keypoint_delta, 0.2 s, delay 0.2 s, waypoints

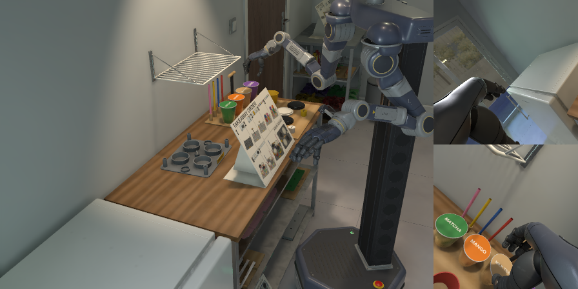R 154 769 2169, -17 98 5, -94 -18 29, 48, tips 15 17 124, 21 79 126, 4 80 125, -12 79 122, -27 82 110. L 250 723 1192, -42 87 -27, 73 50 47, 96, tips 15 12 123, 21 -106 124, 4 -106 125, -13 -107 122, -28 -104 102. Base. Camera 1009, -2 48 88, 100 5 0

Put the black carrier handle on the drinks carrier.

R429514610463499517488482540t500501500i500497500m500496500r500498500l500497500 L500500500 B500500500
